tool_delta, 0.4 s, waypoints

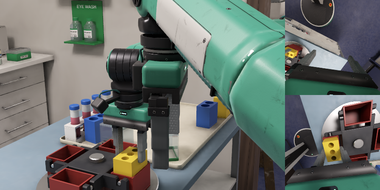R -35 384 830, 0 100 1, -88 0 48, 48. L 31 221 519, 0 100 0, -20 0 -98, 110. Base. Camera 1354, -1 28 96, 100 2 0

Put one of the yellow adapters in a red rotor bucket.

R500499517501500500490 L500500500500500500500 B500500500
